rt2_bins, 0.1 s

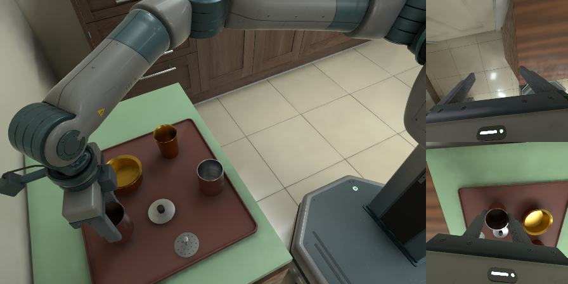R 767 -187 799, 0 0 -100, -17 -98 0, 59. L 703 545 870, 0 0 -100, 0 -100 0, 128. Base. Camera 664 122 1326, -23 -59 -77, -91 41 -4

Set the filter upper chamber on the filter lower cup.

0 119 127 136 128 128 128 159 128 128 128 128 128 128 0 128 128 128
